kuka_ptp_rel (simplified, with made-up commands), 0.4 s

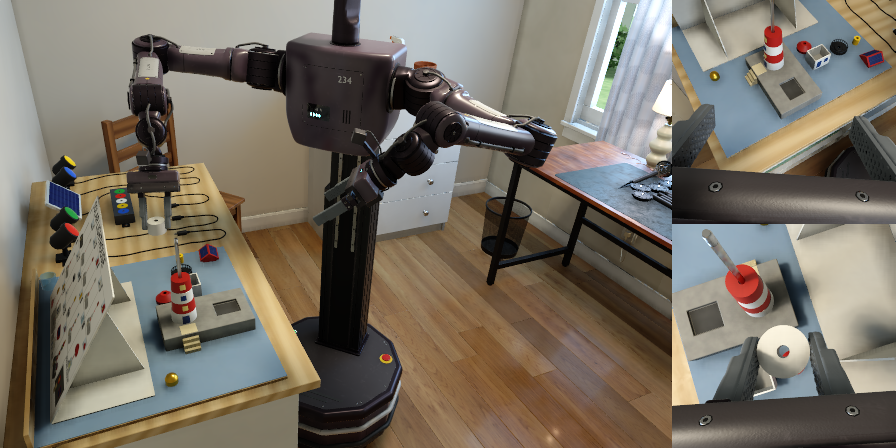R joints 104 71 -109 111 -54 -2 -82, 536 -267 247, 41 25 -87, 52 -85 0, 39. L joints 68 66 -55 112 -62 24 -118, 491 128 364, 17 -75 -63, -98 -19 -4, 110. Torso joints 809. Base. Camera 1403 462 879, -82 -28 -50, -35 94 5

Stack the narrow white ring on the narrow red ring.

R: PTP_REL {A1 3.64, A2 -12.70, A3 4.42, A4 -1.49, A5 -9.55, A6 -5.62, A7 26.26}
R: GRIP(0.0)
L: PTP_REL {A1 -0.02, A2 0.04, A3 0.02, A4 0.10, A5 0.03, A6 -0.03, A7 0.05}
